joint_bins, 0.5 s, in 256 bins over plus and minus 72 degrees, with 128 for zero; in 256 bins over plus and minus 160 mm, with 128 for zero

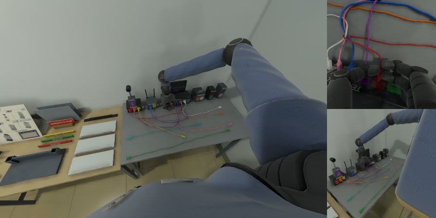R joints 90 28 -120 92 -68 -10 59, 792 -226 821, 7 -19 -98, -8 98 -20, 1, tips 0 -15 158, 15 8 159, -15 10 160. Torso joints 808. Base. Head -12 50. Camera 134 -22 1619, 62 -13 -77, -21 -98 0

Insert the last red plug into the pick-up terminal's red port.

129 127 127 126 129 130 127 0 128 128 128 128 128 128 128 128 128 123 128 128 128 128 128
